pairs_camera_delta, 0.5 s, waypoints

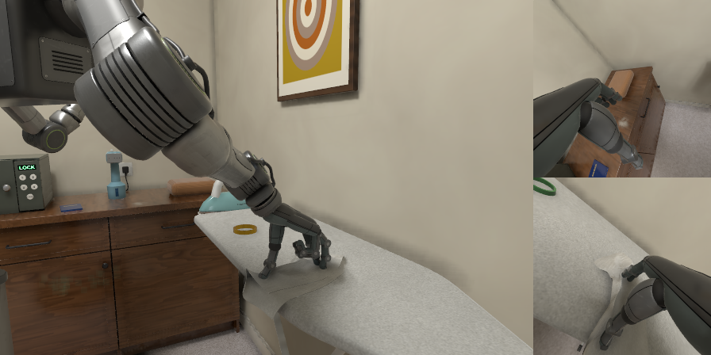R 60 197 774, 4 99 16, 90 -10 43, 114, tips 21 -16 144, 28 124 149, 8 125 149, -12 48 79, -25 47 71. L -561 -204 1496, 1 99 15, -36 14 -92, 114, tips 18 13 147, 25 -124 148, 5 -124 149, -15 -125 145, -33 -123 122. Camera 1205, -1 -99 -15

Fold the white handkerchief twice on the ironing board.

R: position x=+6 y=+3 z=-12 rotation rx=-0.3 ry=-2.1 rz=+0.0 thumb thumb_x=-3 thumb_y=+4 thumb_z=+3 index index_x=+0 index_y=+0 index_z=+0 middle middle_x=+0 middle_y=-3 middle_z=+0 ring ring_x=+0 ring_y=+0 ring_z=+0 little little_x=+0 little_y=+0 little_z=-1 | L: position x=+0 y=+0 z=+0 rotation rx=+0.0 ry=+0.0 rz=-0.1
